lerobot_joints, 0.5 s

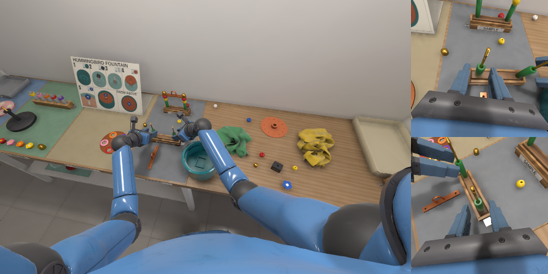R joints -20 23 73 27 -61 139, 631 85 93, 39 57 -72, 83 -56 0, 40. L joints 10 12 85 31 -57 138, 661 221 92, 70 -32 -64, -41 -91 0, 40. Torso joints 776. Base. Camera 103 -7 830, 56 -6 -83, -11 -99 0
{"right_j1.pos": -20.5, "right_j2.pos": 22.7, "right_j3.pos": 73.1, "right_j4.pos": 27.2, "right_j5.pos": -60.6, "right_j6.pos": 138.8, "right_grip.pos": 42, "left_j1.pos": 10.2, "left_j2.pos": 11.9, "left_j3.pos": 85.4, "left_j4.pos": 31.2, "left_j5.pos": -57.1, "left_j6.pos": 138.2, "left_grip.pos": 42, "t1.pos": 775.6, "forward.pos": 0.0, "left.pos": 0.0, "turn_left.pos": 0.0}

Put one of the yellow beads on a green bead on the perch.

{"right_j1.pos": -14.6, "right_j2.pos": 7.4, "right_j3.pos": 101.2, "right_j4.pos": 25.1, "right_j5.pos": -71.6, "right_j6.pos": 145.0, "right_grip.pos": 49, "left_j1.pos": 21.8, "left_j2.pos": 13.3, "left_j3.pos": 87.9, "left_j4.pos": 37.2, "left_j5.pos": -67.0, "left_j6.pos": 129.5, "left_grip.pos": 49, "t1.pos": 775.6, "forward.pos": 0.0, "left.pos": 0.0, "turn_left.pos": 0.0}
